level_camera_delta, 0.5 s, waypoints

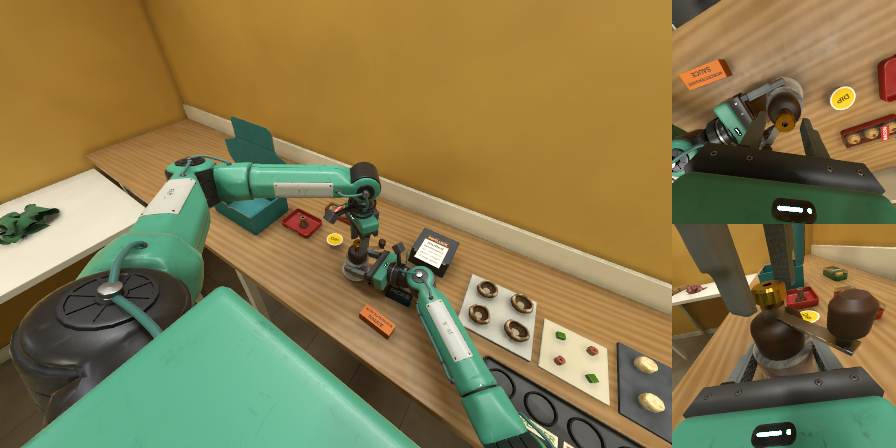R 61 630 480, -79 25 56, 57 0 82, 73. L 64 543 476, 0 100 0, -36 0 93, 50. Base. Head 37 44. Camera 688, 0 70 71, 100 0 0

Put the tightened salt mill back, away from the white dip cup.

R500498500500500500492 L497437494507478493500 B500500500
